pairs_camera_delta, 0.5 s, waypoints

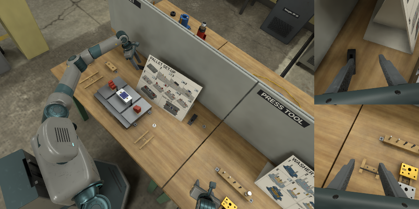R 241 425 1011, 20 5 98, 84 50 -19, 62. L -141 -301 1476, 34 54 77, -16 84 -52, 64. Base. Camera 1239, 10 -50 -86

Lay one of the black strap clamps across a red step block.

R: position x=+0 y=+0 z=+0 rotation rx=+0.1 ry=+0.0 rz=+0.0 | L: position x=+19 y=-21 z=+75 rotation rx=+0.6 ry=+1.3 rz=+6.1 | base forward=+0 left=+0 turn_left=+0.0
